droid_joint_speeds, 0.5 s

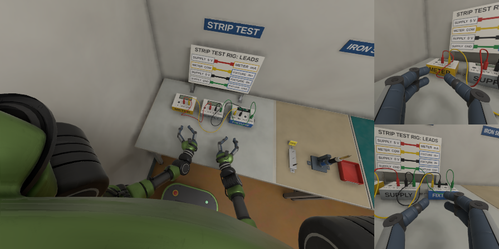R joints -15 -21 79 144 -28 -66, 476 -138 95, 99 -14 -4, -13 -98 18, 28, tips 0 -23 146, 12 22 146, -12 22 146. L joints -37 -15 74 45 33 49, 482 130 97, 89 44 -3, 44 -89 -11, 28, tips 0 23 146, 12 -22 147, -12 -22 147. Torso joints 699. Base. Camera 92 16 935, 44 12 -89, 26 -97 0

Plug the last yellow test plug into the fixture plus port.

done
